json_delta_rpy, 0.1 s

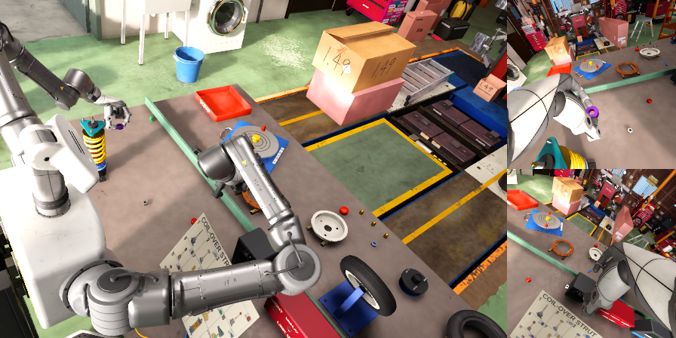R 538 -9 1276, 0 9 -100, 100 3 0, 30, tips 14 19 122, 16 82 123, 7 47 80, -11 43 71. L 423 544 1141, 7 -37 -93, -98 -17 0, 12, tips 16 -31 122, 18 -70 123, 7 -48 68, -11 -47 60. Base. Camera -43 -613 2171, 54 49 -68, 79 -58 21

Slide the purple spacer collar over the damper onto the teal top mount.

{"left": {"position": {"x": -10.2, "y": 20.5, "z": -0.3}, "rotation": {"roll": -0.1, "pitch": -0.1, "yaw": 1.7}, "grip": 0.00}}
